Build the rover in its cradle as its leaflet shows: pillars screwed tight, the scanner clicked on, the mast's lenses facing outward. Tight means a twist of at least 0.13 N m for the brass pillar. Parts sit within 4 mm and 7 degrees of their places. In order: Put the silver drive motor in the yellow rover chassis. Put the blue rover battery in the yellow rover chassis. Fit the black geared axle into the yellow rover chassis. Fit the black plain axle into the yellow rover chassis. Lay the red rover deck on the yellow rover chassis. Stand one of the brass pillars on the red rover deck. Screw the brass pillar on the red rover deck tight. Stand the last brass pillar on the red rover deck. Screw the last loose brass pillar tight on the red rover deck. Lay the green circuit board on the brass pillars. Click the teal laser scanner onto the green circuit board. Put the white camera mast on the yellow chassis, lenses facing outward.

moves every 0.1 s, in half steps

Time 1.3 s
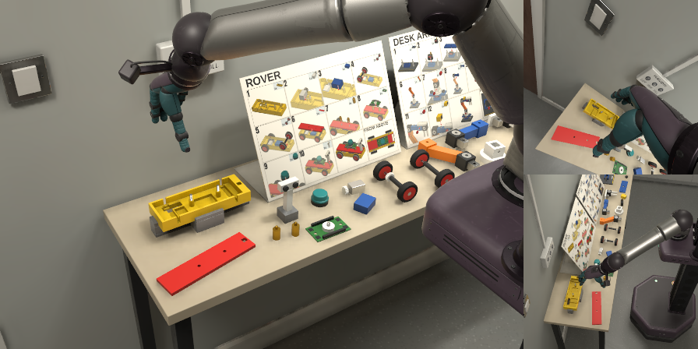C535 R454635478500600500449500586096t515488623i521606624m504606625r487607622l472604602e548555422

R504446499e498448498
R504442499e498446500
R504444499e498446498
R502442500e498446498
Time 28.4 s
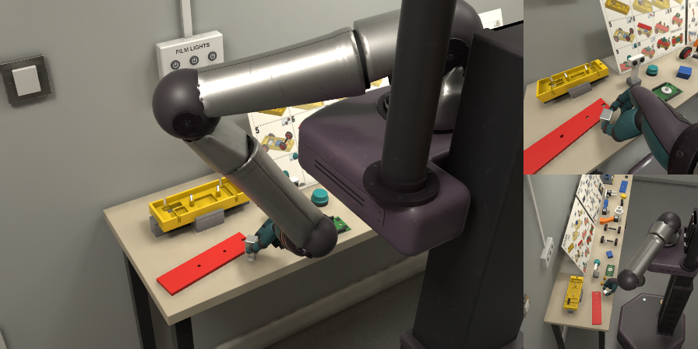C535 R489707484437575516527502596009t516530624i515564625m507545562r490543556l478542551e469598436

Re497490562
Re499494555
R502500500
R502504500
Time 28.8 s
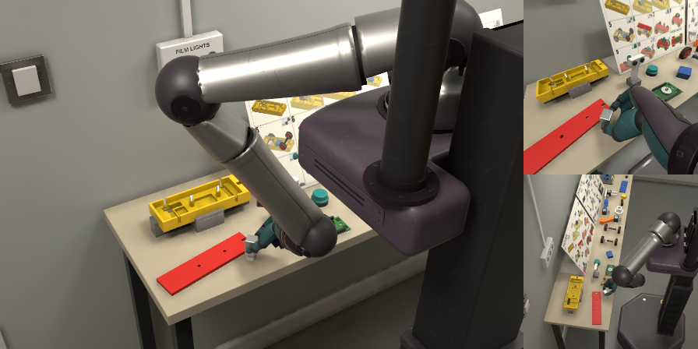C535 R489707485437576517528502596009t516530624i515564625m507545562r490543556l478542551e469597445

R502506500
R504506499
R504504499
R502504500
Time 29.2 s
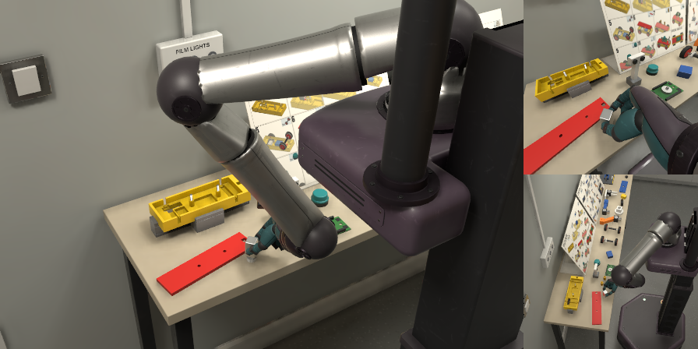C535 R489708484437576516527502596009t516530624i515564625m507545562r490543556l478542551e469598445

hold
hold
Rt500516495
hold
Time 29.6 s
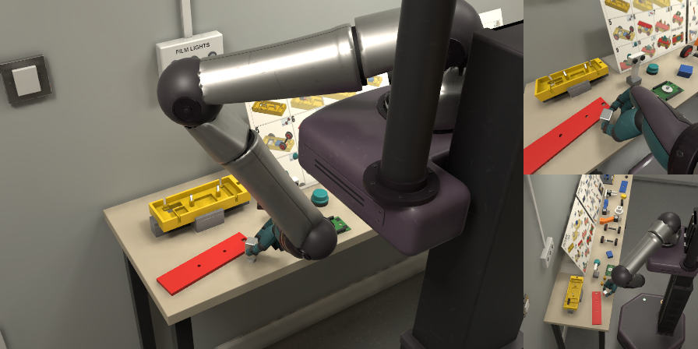C535 R489708485436575516527502596009t516530624i515564625m507545562r490543556l478542551e469598445

hold
Rt500508498i501491498
Rt501500500i500499500
Rt501498500i500502500
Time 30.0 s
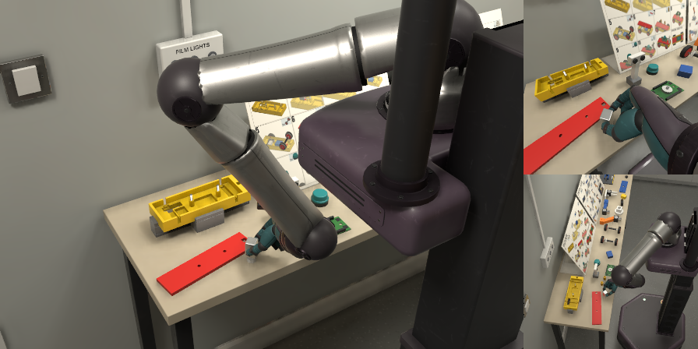C535 R489708485436575516527502596010t515530624i515564625m507545562r490543556l478542551e469598445

Rt500496500i500504500
Rt500490500i500511500m500500502r500499502l500499501
Rt499486500i500513500m500498507r500497503l501497503
Rt500490500i500509500m500498507r500498506l500499504
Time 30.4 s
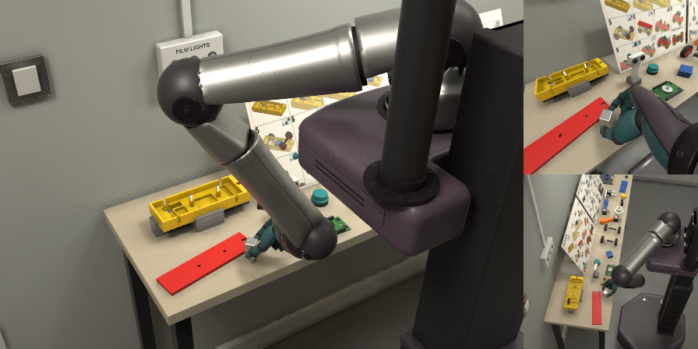C535 R489709485437575516527502596020t516523625i515572626m507545563r490542557l478541551e469598445

Rm499498508r500499504l500499503
Rt500499500m499500505r500500503l500501504
Rm500500504r500500502l501499504
Rr500500502l501499504
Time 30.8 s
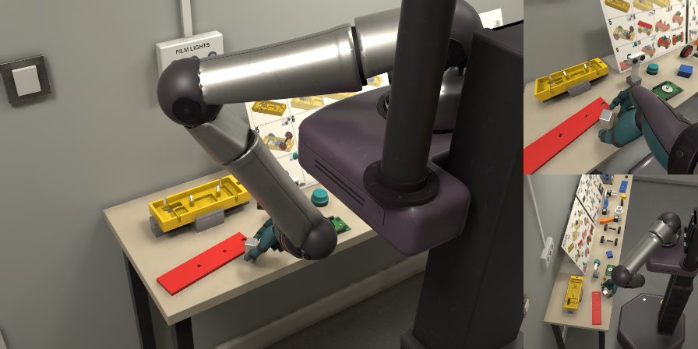C535 R489709485437575516527502596030t515515625i515578626m506543573r490540562l478540557e469599445

Rr500500502
Rr500500502
Rr500500502
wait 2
R502494500499500492500
R500488500497500484500
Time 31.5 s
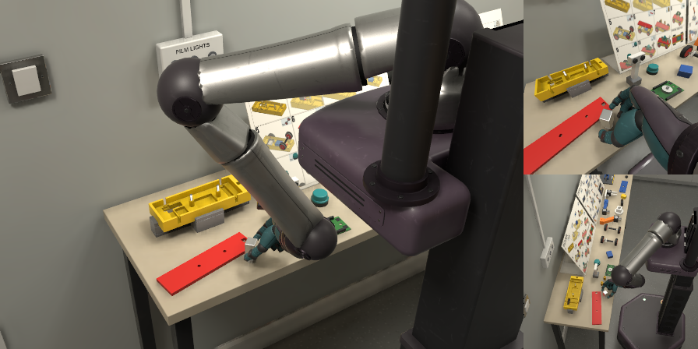C535 R489709485437576516527502596030t515515625i515578626m507543574r490540566l479539559e469598445

R498484500494500477500
R498482500493500473500
R496482501491500471500
R496480501493500469500
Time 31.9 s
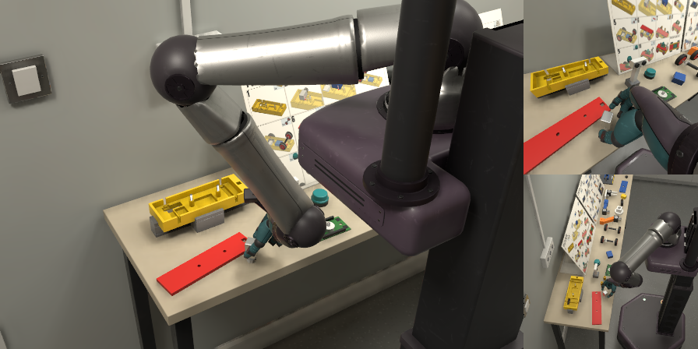C535 R489706485448584514528502596030t515515625i515578626m507543574r490540566l479539559e467589446

R494480503490500467500
R494480503492500465500
R494480503490500463500
R494482501489500461500
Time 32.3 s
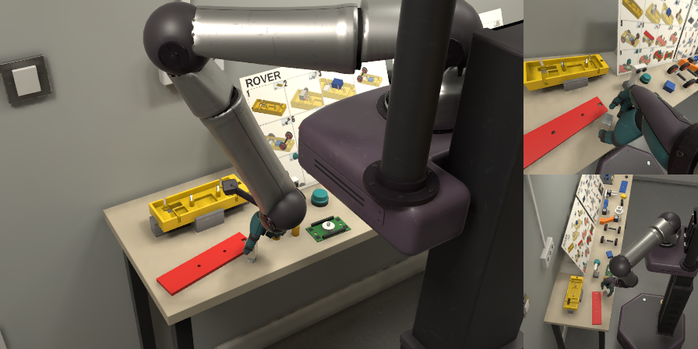C535 R489704485463592510528501596030t515515625i515578626m507543574r490540566l479539559e466577446

R494482501489500459500e501438459
R494484501489500459500
R494484501489500459500
R490486500489500459500e504464453
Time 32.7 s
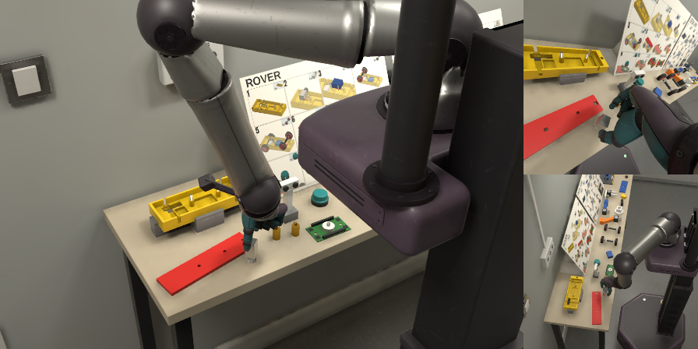C535 R489701485487599503529501596030t515515625i515578626m507543574r490540566l479539559e466568439

R488490500489498459500e504468501
R488494500487498460500
R492496499487498458500
R496496501486500456500
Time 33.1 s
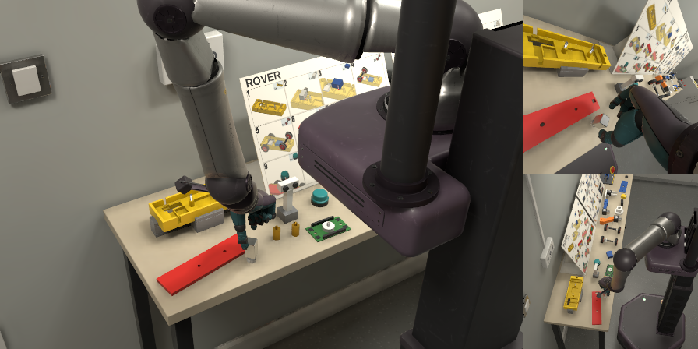C535 R487700485509600497528501596030t515515625i515578626m507543574r490540566l479539559e467563445

R496498501488500455500
R496502501488500455500
R496504501488500455500
R496506501486500456500
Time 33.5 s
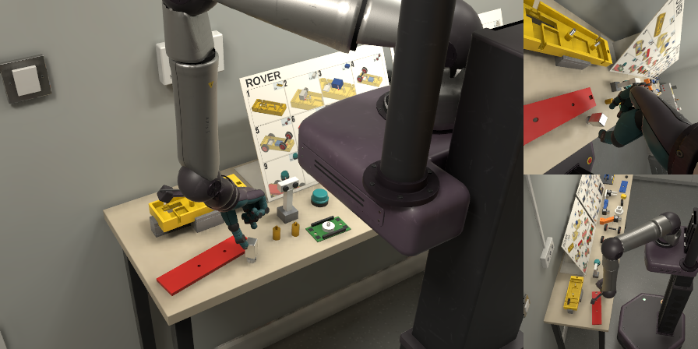C535 R487700485533594490528500596030t515515625i515578626m507543574r490540566l479539559e470563462

R496508501487500458500
R496510501487500458500
R494512501489500459500
R496514501489500459500e500566512
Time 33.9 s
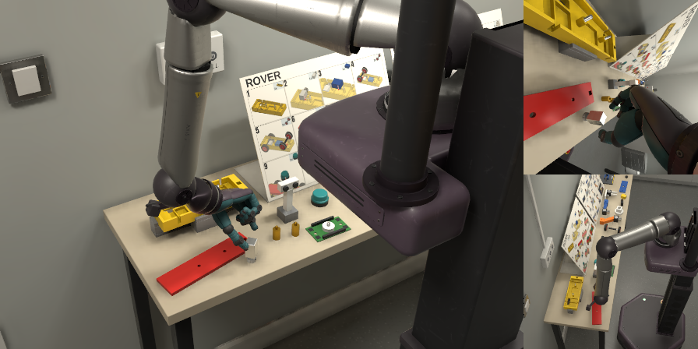C535 R486701485552584485528500596030t515515625i515578626m507543574r490540566l479539559e472571470

R496516501489500461500
R496516501490500463500
R496516499490500465500
R498516500490500467500
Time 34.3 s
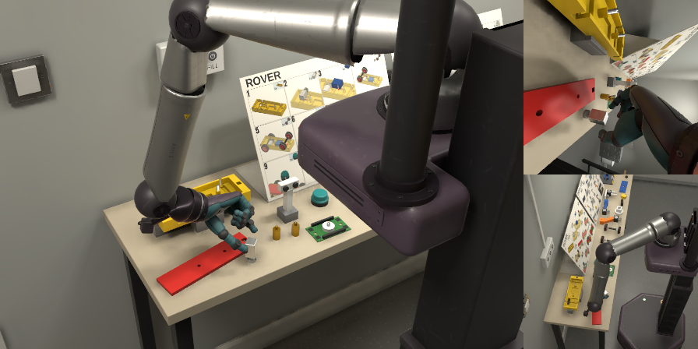C535 R486703485568570480529500596030t515515625i515578626m507543574r490540566l479539559e472582471

R498516500491500469500
R500516500491500469500
R498516500491500471500
R500514500494500475500
